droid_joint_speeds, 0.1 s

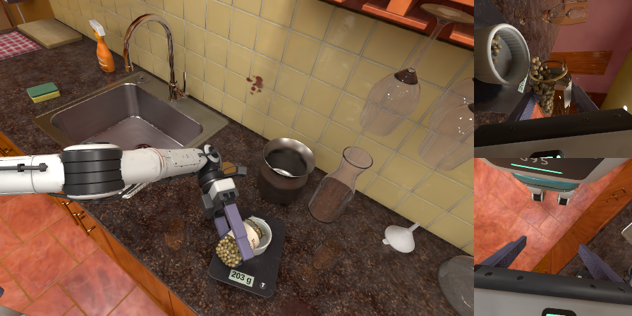R joints 132 4 -86 89 -48 97 -91, 300 54 304, 0 0 -100, 0 100 0, 128. L joints 97 9 134 63 119 105 -36, 620 290 105, 47 -85 -24, 22 -15 97, 70. Torso joints 371. Camera 565 48 677, 3 69 -73, 99 9 12

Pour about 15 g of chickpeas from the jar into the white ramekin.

[0.00, 0.00, 0.00, 0.00, 0.00, 0.00, 0.00, 0.00, 0.00, 0.00, 0.00, 0.00, 0.00, 0.00, 0.00, 0.49, 0.000]
